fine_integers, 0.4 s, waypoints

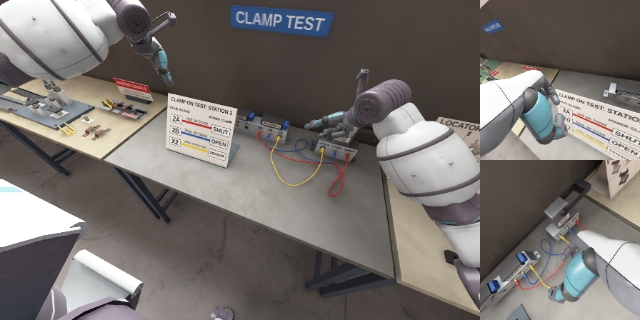R 707 -46 246, 17 75 -64, 47 -63 -62, 48, tips 22 11 153, 21 106 154, 9 54 93. L 629 525 364, 3 -17 -98, -69 -72 10, 11, tips 24 -36 133, 26 -81 135, 8 -54 93. Base. Head 22 49. Camera 112 29 677, 61 25 -75, 37 -93 0
70677,-4642,24622,-22573,-4713,-4543,4836,2220,1103,15312,2125,10575,15440,886,5385,9262,62915,52516,36434,27802,-11010,1358,1123,2364,-3584,13293,2635,-8060,13537,844,-5433,9264,0,0,0,3815,8516

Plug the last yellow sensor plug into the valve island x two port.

69205,-7368,27292,-21542,-5675,-4371,4905,2188,1040,15324,2130,10573,15444,888,5384,9244,62940,52542,36436,27814,-11009,1345,1111,2370,-3600,13291,2632,-8063,13532,845,-5435,9276,11,11,0,3785,8506
